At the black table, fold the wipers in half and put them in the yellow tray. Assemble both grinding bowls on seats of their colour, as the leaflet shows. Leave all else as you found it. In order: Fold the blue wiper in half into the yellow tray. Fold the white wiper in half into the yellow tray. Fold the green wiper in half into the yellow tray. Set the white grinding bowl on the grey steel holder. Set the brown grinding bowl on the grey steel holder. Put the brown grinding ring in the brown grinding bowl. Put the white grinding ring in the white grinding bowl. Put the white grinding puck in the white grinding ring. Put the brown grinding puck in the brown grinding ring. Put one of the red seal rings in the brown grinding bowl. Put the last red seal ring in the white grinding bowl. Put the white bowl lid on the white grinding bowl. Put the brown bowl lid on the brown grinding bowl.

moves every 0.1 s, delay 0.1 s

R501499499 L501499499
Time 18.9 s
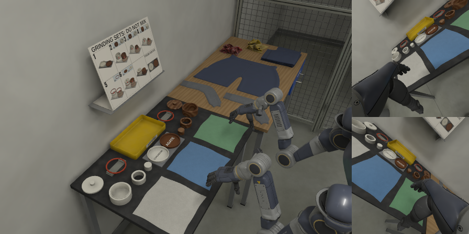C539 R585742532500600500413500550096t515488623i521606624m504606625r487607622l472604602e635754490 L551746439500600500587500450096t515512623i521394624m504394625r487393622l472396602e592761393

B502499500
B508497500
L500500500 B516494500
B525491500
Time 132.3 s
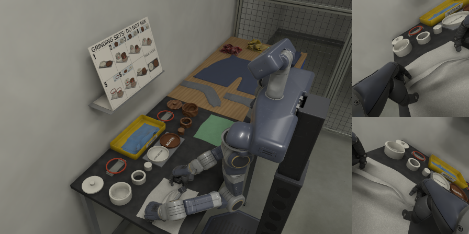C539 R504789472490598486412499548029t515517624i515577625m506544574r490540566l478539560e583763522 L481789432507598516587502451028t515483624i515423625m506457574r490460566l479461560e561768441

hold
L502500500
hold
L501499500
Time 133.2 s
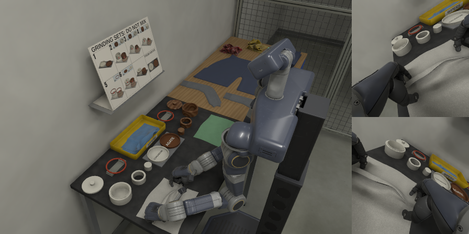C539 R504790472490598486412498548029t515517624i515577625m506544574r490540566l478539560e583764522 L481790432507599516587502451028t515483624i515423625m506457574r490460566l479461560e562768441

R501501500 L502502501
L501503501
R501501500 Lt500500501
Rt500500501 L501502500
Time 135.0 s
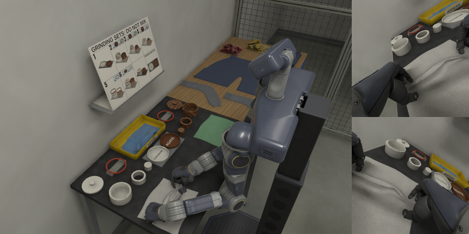C539 R504791472491598485412499548021t515518624i515564626m506544574r490540566l478539560e583764522 L482791432507599515587501451019t515482625i515438626m506457574r490460566l479461560e562768441

R501502501i501494500 Li501508499
Ri501494500
Ri501494500 Lt501484498i502514495m500500499r500500499l500499499
Ri501494500 L501503500t502472493i504524489m500500497r500500497l500500497
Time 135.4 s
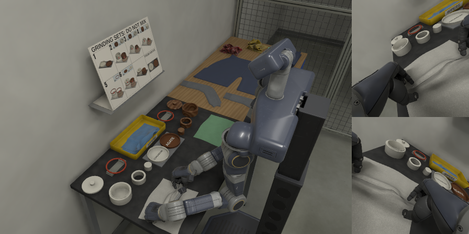C539 R504791472490598485412499548018t515518624i516557626m506544574r490540566l478539560e583764522 L481790432507599516587502451016t515482625i516445626m506457574r490460566l479461560e562768441

Ri501494499 Lt503462487i506529483
Ri501494498 L500501501t503470488i504521487m500500497r500500497l501500497
Rt500504500i500498500 Lm500500497r500500497
Rt501516497i502489495m500500499r500500499l501500499 L500502501t504471488i504518489m500500497r500500497l501499498
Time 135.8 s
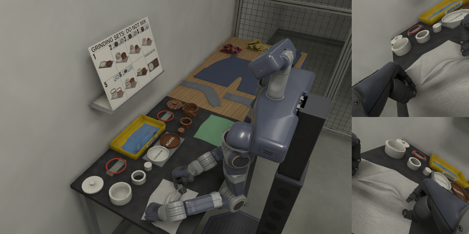C539 R504791472490598485412499548014t515518624i517549625m506544574r490540566l478539560e583764522 L482791432507599516587502451000t514470623i519461620m507457571r490460563l479461557e562768441

R501503500t502529493i504478489m500500497r500500497l501500497 L501502501t504470488i504518489m500500497r500500497l500500498
R500502500t503536488i505472483 Lt504469487i504519487m500500497r500500497l500500498
Rm500500497r500500497l501500497 Lt505468487i505520486m500500497l500500498
Rt504531488i505476484m500500497r500500497l501501497 Lt505466486m500500497r500499498l500499498
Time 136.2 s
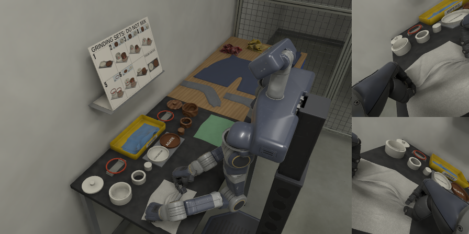C539 R504791472490598485412499548001t515527623i519541622m506544571r490540563l479539557e583763522 L482791432507599516587502451000t514469623i519463620m507457567r490460559l479461554e563768441

Rt504532488m500500497r500500497
R501503500t504534487i505475483m500500497r500500497l500500498 L499503500t507468487m500499498l500499499
Rt504534487m500500497r500501497l500500498 Lr499499499l500499499
R501500500t504534487m500500497l500500498 L501498500t507484493i502510492m500499499
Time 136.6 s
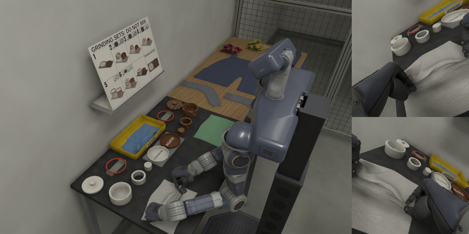C539 R503791472490598485413498548000t514528624i518542622m506544568r490540560l479540554e583764522 L482792432507599516587502451000t510452618i521471615m507456564r491459557l479460552e563768441

Rm500500497r500501498l500501498 Lm500499499r500499499l500499499
Rt505534486 Lr500498499
Ri506473482m500501498r499501498l500501499
Rl500501499
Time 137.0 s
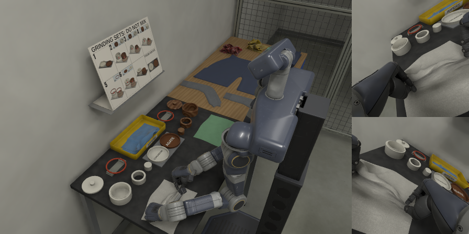C539 R503790472490598485413498548000t514529624i518543623m506544563r490541557l479541551e583763522 L482791432507599516587502451000t510450617i521471615m507455562r490457556l478458551e563768441

Rr500501499
R502500501r500501499l500501500 L501498500
R502498501 L501496501
R501496500 L501494501
R501493500 L501493500t507488494
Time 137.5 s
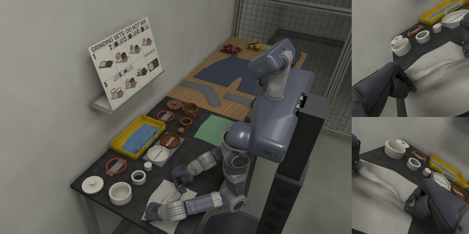C539 R503790472490598486413499548000t514529624i518543623m506545563r490543556l478542551e583763522 L482790432507599516587502451000t510449617i521471615m507455562r490457556l478458551e562768441

R501492500 L502492500
R501492500 L502492500
R502492500 L501492500t507488495
R502492501 L501492500
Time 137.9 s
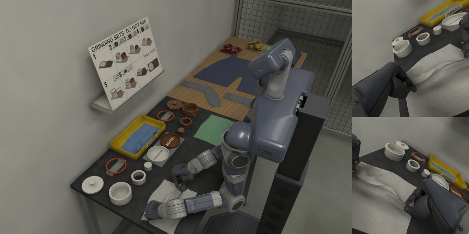C539 R503787472490598486412498548000t514529624i518543623m506545563r490543556l478542551e582763522 L482787432507599516587502451000t511449617i521471615m507455562r490457556l478458551e561768441

R501492501 L501493501
R500493500 L501494501
R501495500 L501495501t506492496i501504497m500499499r500499499l500499499
R501497500 L501496500t505500500i500497502m500499497r500499498l500499498
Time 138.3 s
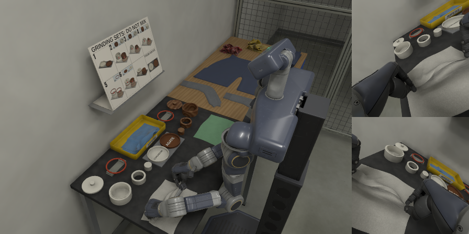C539 R503784472490598486412498548000t514529624i518543623m506545563r490543556l478542551e581763521 L482784432507599516587502451000t511449618i521470615m507455562r490457556l478458551e560768441

Lt504508503i499490506
Lt504515506i498483508r499499498l500499499
Lt504513505m500501503r500501501l500501502
Lm500502505r500501503l501502503
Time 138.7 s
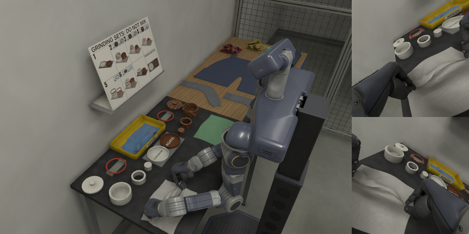C539 R503783472490598486412499548000t514529624i518543623m506545563r490543556l478542551e580762521 L482784432507599516587502451000t509454620i519464620m507454560r490456554l478457549e559768441

Lt505510503i500489504m500502506r500502505l501502504
Lt504509503m500501504l501501503
Lm500500503r500501503l501501502
Li501489504l501501502
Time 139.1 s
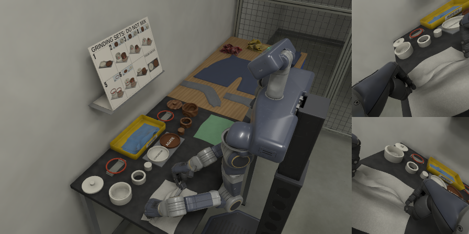C539 R503783472490598486412498548000t514529624i518543623m506545563r490543556l478542551e580762521 L482784432507599516587502451000t508457621i519463620m507456566r490458559l478459553e559768441

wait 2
Lt503507502
Li502490504
L501499501t503510502i501486505m500500502r500500501l500500501
L500499501t502516503i500476506m500501504r500501503l500500502
L500499501t502519502i499469504m500500506r500501505l500501504
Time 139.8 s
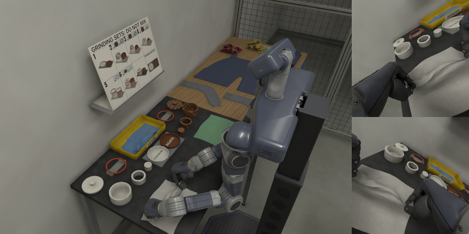C539 R503783472490598486412498548000t514529624i518543623m506545563r490543556l478542551e580762521 L482784432507599516587502451000t509464622i520457623m506456568r490459561l479460555e559768441

L500499501t501514501i499473502l500501504
L500499501t502508500i499483498l500500502
L500499501i498493498r500500501l500500501
L500499501t502501500i498498499
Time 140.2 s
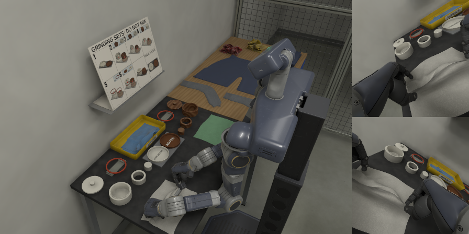C539 R503783472490598486412498548000t514529624i518543623m506545563r490543556l478542551e580762521 L481784432507599516587502451026t512482624i519425627m506456574r490460565l478461559e559769441

L500499501t501500500i497500499
L500499501t501499500
L500499501i499501500
L500499501
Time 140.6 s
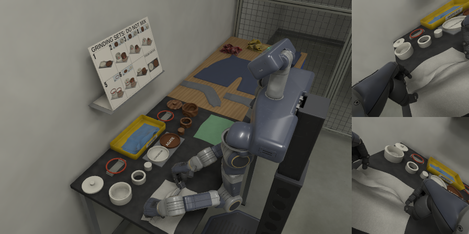C539 R503783472490598486412498548000t514529624i518543623m506545563r490543556l478542551e580762521 L480784433507599516587502451028t513483624i516424625m506456574r490460566l478461560e558769441

L500500501t501499500i499501500
L500500501
L500499501t501500500
hold
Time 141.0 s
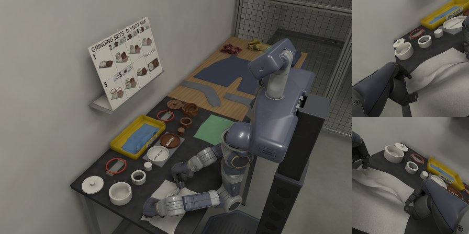C539 R503783472490598486412498548000t514529624i518543623m506545563r490543556l478542551e580762521 L480784433507599516587502451026t514482624i515425625m506456574r490460566l478461560e558769441

L501499501
hold
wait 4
L500500500500500499500t500503500i500497500
L498501500i500496500
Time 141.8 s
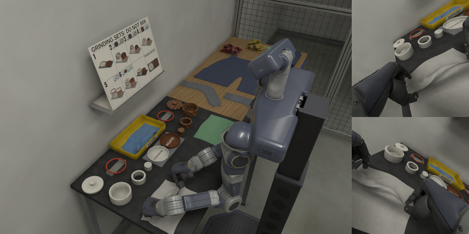C539 R503783472490598486412498548000t514529624i518543623m506545563r490543556l478542551e580762521 L480784433507599516587502451026t515482624i515425625m507456574r490460566l478461560e558769441

L496502500499500499500i500497500
L496503499499500499500
L497504500
L498505500500500499500
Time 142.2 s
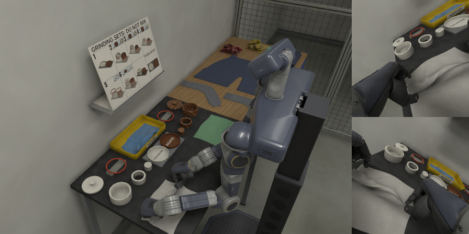C539 R503783472490598486412498548000t514529624i518543623m506545563r490543556l478542551e580762521 L478785433509598515587500451031t515485624i515421625m506456574r490460566l478461560e556769441

L500506500
L501506500
L502506500
L501505500
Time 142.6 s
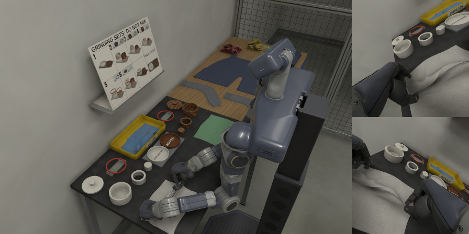C539 R503783472490598486412498548000t514529624i518543623m506545563r490543556l478542551e580762521 L477788433510598515587499451031t515485624i515421625m506456574r490460566l478461560e556769441

L501504501
L502502501
L502501500
L501500500
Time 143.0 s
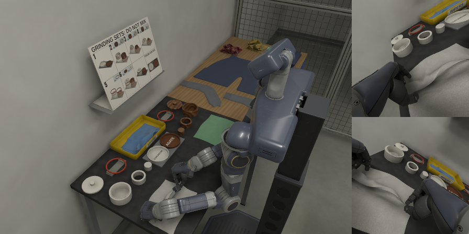C539 R503783472490598486412498548000t514529624i518543623m506545563r490543556l478542551e580762521 L477790433510598515587499451031t515485624i515421625m506456574r490460566l478461560e557769441

hold
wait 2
L501501501
L502502501
L502502501
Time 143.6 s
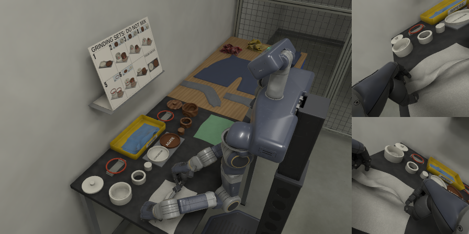C539 R503783472490598486412498548000t514529624i518543623m506545563r490543556l478542551e580762521 L477790433510598515587499451031t515485624i515421625m506456574r490460566l478461560e557769441

L502503501
hold
L502502500
hold
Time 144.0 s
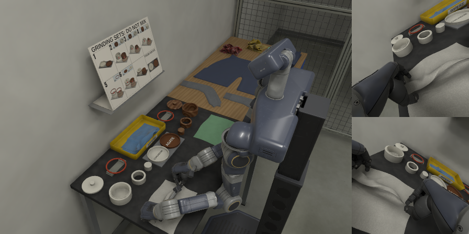C539 R503783472490598486412498548000t514529624i518543623m506545563r490543556l478542551e580762521 L477791433509598515587500451031t515485624i515421625m506456574r490460566l478461560e558768441

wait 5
Lt501501501
Lt501503501i501497501
L501502501t501513500i501488500
L500502502t501525499i501476499
L499502503t501529497i501472497
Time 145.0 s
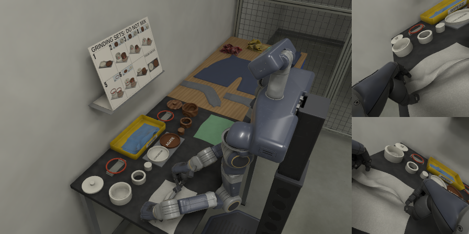C539 R503783472490598486412498548000t514529624i518543623m506545563r490543556l478542551e580762521 L477791433509598515587499451039t516490625i516417626m506456574r490460566l478461560e557769441

L498502503t500523495i500474495
R501499501 L498502502t499504499i500485494
L498501502t499496501i500494497
L499500502t499494502i499500499
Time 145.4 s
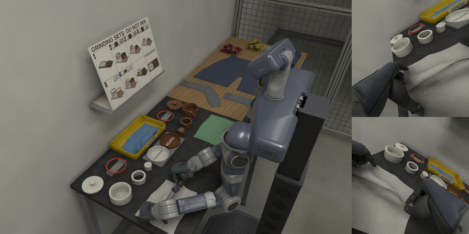C539 R503783472490598486412499548000t514529624i518543623m506545563r490543556l478542551e580762521 L476792434510598515587499451077t515515622i516390622m506456574r490460566l478461560e557769441

L499501502t500495502i499500500
L499502503t500496502i499500500
L498503503t500495502i500501500
L498503502t500491503i500508503
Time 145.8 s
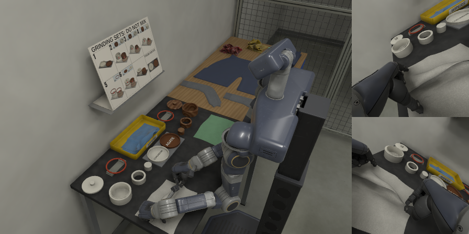C539 R503783472490598486412498548000t514529624i518543623m506545563r490543556l478542551e581762521 L475791435509598515587499451072t515512623i515393623m506456574r490460566l478461560e556769441

L498503502t500476504i500524505m500500497r500500497l501499498
L498503503t500469504i500530505
L499504502t500481503i500520504m500500497r500500497l501499497
L500505501t500493501i500509502m500500497r500500497
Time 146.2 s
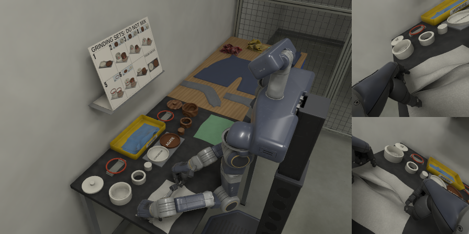C539 R503783472490598486412498548000t514529624i518543623m506545563r490543556l478542551e580762521 L473791436508598515587500451051t516498626i515407627m507456571r490460563l479460558e555768440

L500504501t499501500i500502500m500500497r500500497l500500498
L500504501t499503499i500498499m500500497r500500497l500500498
L500503501t499505499i500495499m500500497r500500497l500500498
Lt499505499i500493499r500499499l500499498
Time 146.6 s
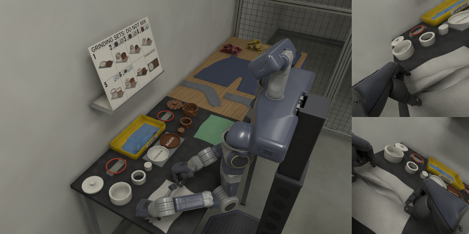C539 R503783472490598486412498548000t514529624i518543623m506545563r490543556l478542551e580762521 L472790436508598516587500451050t516499626i515411628m507456567r490460560l479460555e554768440

L501503501t500505499i500492498m500500501l500499500
Li500492498m500500502r500499502l500500502
L501503501m500500503r500500503
Lm500500503l501501502
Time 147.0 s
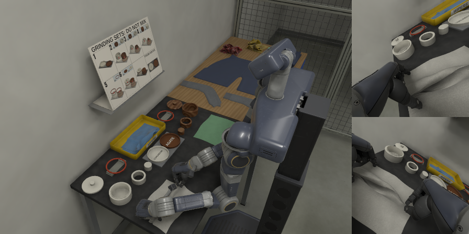C539 R503783472490598486412498548000t514529624i518543623m506545563r490543556l478542551e580762521 L472791436509598515587500451058t515504625i516407627m507456568r490459560l478459555e554768440

L502501501m500501503r500501502l501501502
L502500500t500501500i499495499r500500502
L502498500500500500500m500500502
L502495500500500501500r500500501l500500501
L502494500t500503499i500495499m500500503r499500502l500500502
